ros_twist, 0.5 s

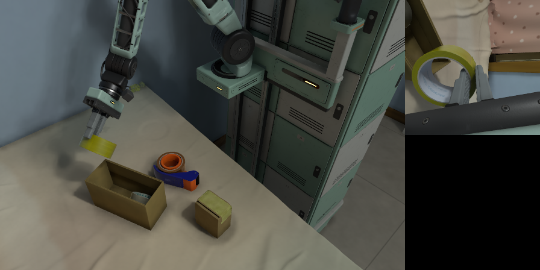R 754 -132 253, 75 35 -56, 55 14 82, 12. Camera 936 568 844, -48 -56 -67, -76 65 -1

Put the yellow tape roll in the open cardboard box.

twist: {linear: {x: 0.002, y: 0.078, z: -0.023}, angular: {x: 0.02, y: -0.26, z: 0.13}}
gripper: {position: 0.000}
